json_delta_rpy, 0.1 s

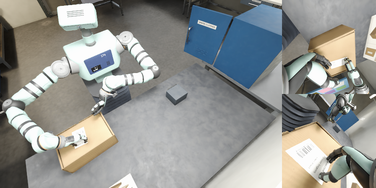R 434 -337 136, 0 0 -100, 11 99 0, 40, tips 12 13 104, 18 66 105, 4 65 105. L 355 -189 228, 38 -92 2, 18 10 98, 40, tips 13 -13 104, 18 -65 105, 4 -65 105. Base. Camera 884 -138 925, -54 28 -79, 54 84 -7

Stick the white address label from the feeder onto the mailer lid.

{"right": {"position": {"x": -2.7, "y": 0.5, "z": 3.1}}}
